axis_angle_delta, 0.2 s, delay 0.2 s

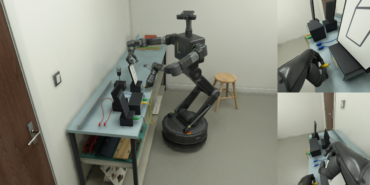R 572 -7 275, -27 61 -74, 92 40 0, 9, tips 18 30 106, 18 64 108, 6 43 74, -10 40 66, -22 38 59. L 492 31 31, 30 -21 -93, -58 -81 0, 1, tips 18 -35 106, 19 -56 108, 6 -46 62, -11 -43 56, -22 -42 50. Base. Camera 1357 1870 1078, -35 -81 -47, -91 42 -5

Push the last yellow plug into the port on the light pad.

right position: 0.0 0.0 0.0; rotation: -0.59 -0.80 -0.06 0.1; gripper: 0.8; thumb: 0.0 0.0 0.0; index: 0.0 0.1 0.0; middle: 0.0 0.0 0.0; ring: 0.0 0.0 0.0; little: 0.1 0.0 0.0
left position: 1.1 -0.8 -0.1; rotation: -0.22 -0.13 0.97 1.5; gripper: 0.0; thumb: 0.1 -1.0 -0.5; index: 0.2 1.1 -0.6; middle: 0.0 0.0 0.0; ring: 0.0 0.0 0.0; little: 0.1 0.0 0.0
base: 0.0 0.0 0.0
